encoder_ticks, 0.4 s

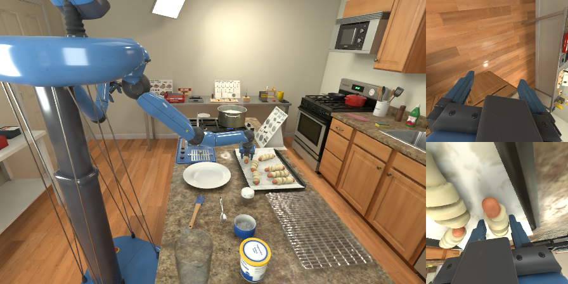R joints 47 38 50 25 -71 121, 580 -618 937, 50 6 -87, -12 99 0, 51. L joints 23 36 110 0 -114 69, 607 438 1224, 49 21 -85, 87 -3 50, 94. Torso joints 775. Base. Camera -648 -836 1601, 85 32 -42, 36 -93 2
2582,2481,2620,2336,1235,3429,51,2310,2463,3297,2049,751,2829,94,775,0,0,2048

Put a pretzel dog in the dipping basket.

2581,2484,2607,2337,1245,3424,48,2310,2463,3298,2049,751,2828,94,775,0,0,2048
